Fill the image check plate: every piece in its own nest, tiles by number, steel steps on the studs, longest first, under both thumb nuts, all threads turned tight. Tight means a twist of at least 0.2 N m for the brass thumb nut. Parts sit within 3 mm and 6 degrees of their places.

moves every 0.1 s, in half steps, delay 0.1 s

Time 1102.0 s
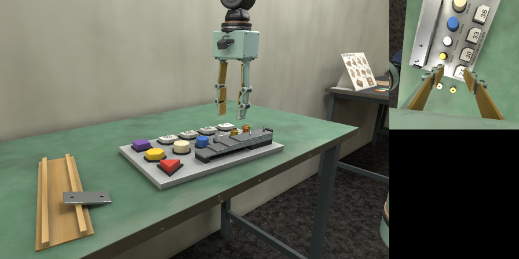C518 R530554456497600498430500572067e587369430

R416500398491508508500
R416500400491510508500
R416500398492510510500
R416502398492508510500
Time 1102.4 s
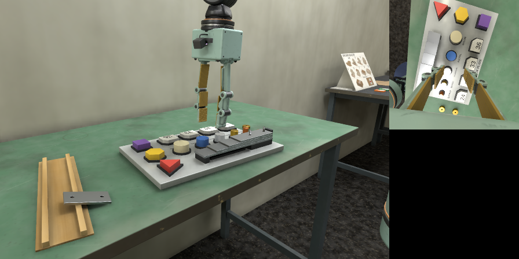C518 R513554435494600496435500576067e579371418

R418500397490508510500
R416500398490510510500
R416500398492510510500
R415502396491508508500
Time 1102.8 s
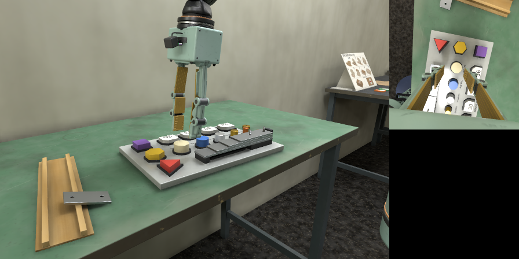C518 R495554414489599493441499581067e571374407

R416500398491508508500
R416500398492508510500
R416500398494508511500
R416500398494510511500
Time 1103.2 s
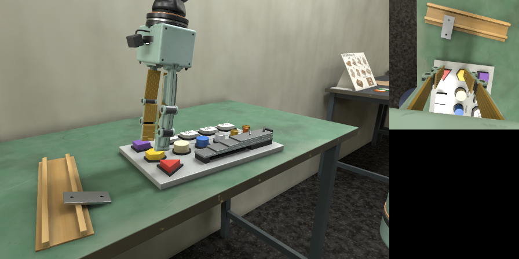C518 R478554392486599491447500585067e563378395

R418500399492510510500
R423502407494508509500
R434504421494506509500
R455518443
